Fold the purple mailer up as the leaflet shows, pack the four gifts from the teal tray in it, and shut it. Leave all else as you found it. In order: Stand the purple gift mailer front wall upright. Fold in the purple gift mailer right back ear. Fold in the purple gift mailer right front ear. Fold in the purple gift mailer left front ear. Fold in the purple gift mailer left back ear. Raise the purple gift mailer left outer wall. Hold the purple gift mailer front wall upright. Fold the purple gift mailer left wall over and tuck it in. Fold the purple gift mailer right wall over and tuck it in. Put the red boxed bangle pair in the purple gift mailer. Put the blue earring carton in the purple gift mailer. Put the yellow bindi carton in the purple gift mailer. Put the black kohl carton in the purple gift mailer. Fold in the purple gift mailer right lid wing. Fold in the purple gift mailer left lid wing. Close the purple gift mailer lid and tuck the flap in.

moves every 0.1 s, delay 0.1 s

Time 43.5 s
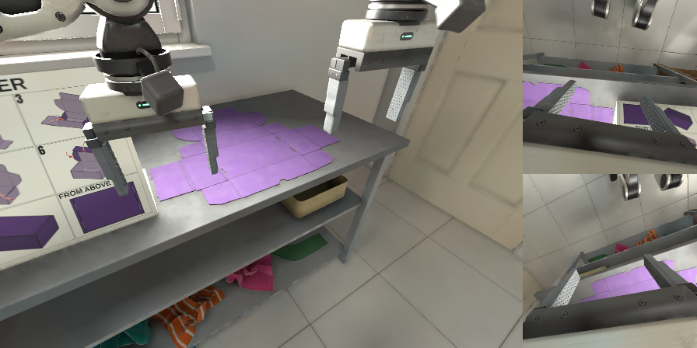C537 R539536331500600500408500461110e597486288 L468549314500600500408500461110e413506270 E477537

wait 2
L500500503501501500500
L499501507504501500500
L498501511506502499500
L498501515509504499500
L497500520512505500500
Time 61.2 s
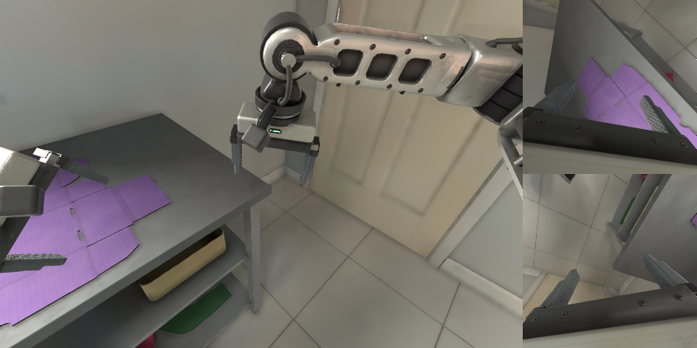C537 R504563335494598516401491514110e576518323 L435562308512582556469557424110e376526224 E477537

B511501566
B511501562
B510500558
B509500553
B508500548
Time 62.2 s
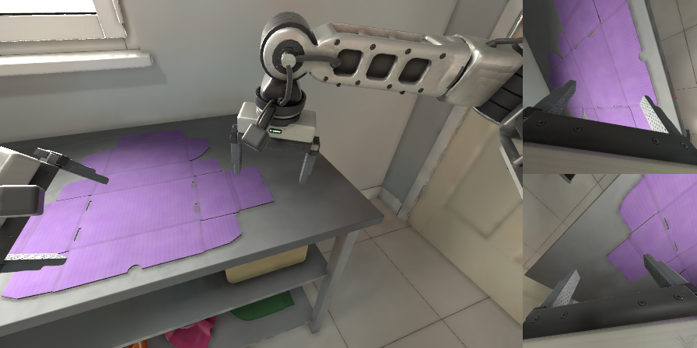C537 R504563335494598516401491514110e578518321 L435562308512582556469557424110e376526227 E477537

B503500515
R501500500 B501500510
hold
hold
R500500500
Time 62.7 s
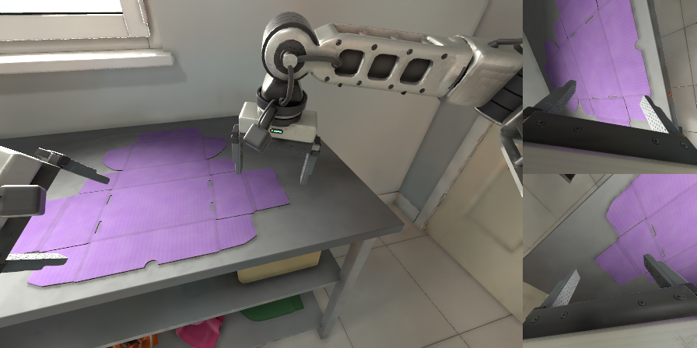C537 R505563335493598516401491514110e580518320 L435562308512582556469557424110e376526228 E477537

L500500501
hold
hold
hold
E508502
E527506
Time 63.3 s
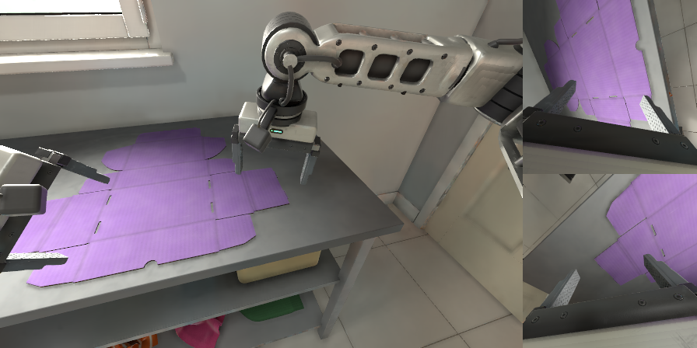C537 R505563335493598516401491514110e580518320 L435562308512582556469557424110e376525228 E477537

E548511
E555512
E542509
hold
hold
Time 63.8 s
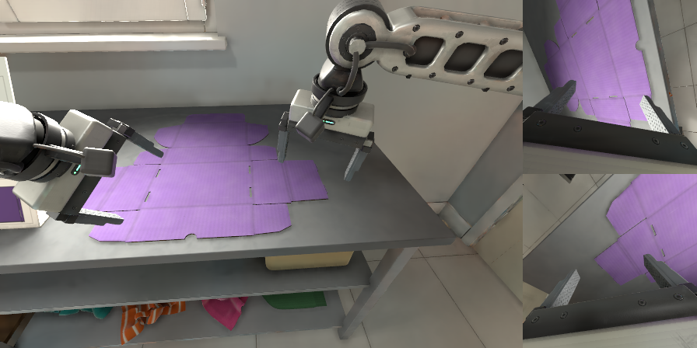C540 R528562332497598517407491535110e598517301 L454561321524582552453557432110e379524256 E490540

hold
hold
hold
hold
R483502497498511501500 L494500499498497496494
R464505494497522503496 L488500497496493492487
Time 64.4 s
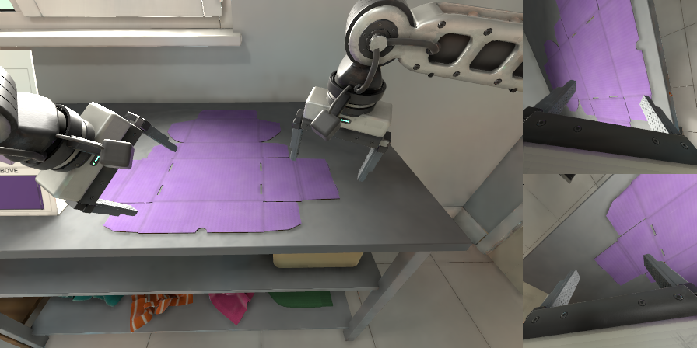C540 R527563331498599516410491543110e596517301 L454561322526582551454557432104e379525257 E491540

R452507493496529504500 L483500496494491489500
R448507492495533504494 L483500496494491487492
R446509491495534503500 L482500496493490487500
R446511491495534503500e448498515 L482500496493490488492
R449516492495535503500e449501511 L483500496492491488500
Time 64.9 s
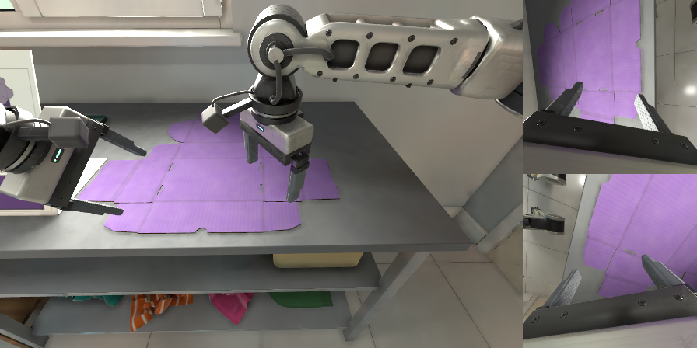C540 R499567327500600508451493587104e570515312 L445561320535581547481555419081e374528245 E491540

R453522493496534502496e454505507 L483500496492491488495
R466529495496530501500e466512505 L484500497493491490500
R480531497497524501500 L487500497494493492500
R492520498499514501500 L493500499497496495500
hold
